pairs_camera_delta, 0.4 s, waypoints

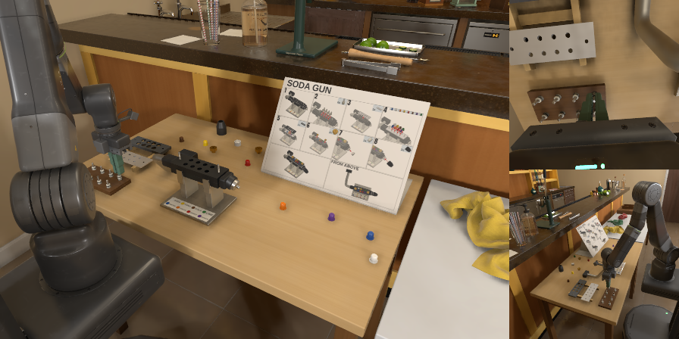R -408 -1 1109, 2 85 53, 85 27 -45, 4. Base. Camera 1416, -2 -84 -54

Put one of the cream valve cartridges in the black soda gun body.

position x=+15 y=-69 z=-50 rotation rx=+0.1 ry=+0.0 rz=+0.0 grip=-4 | base forward=+0 left=+0 turn_left=+0.0
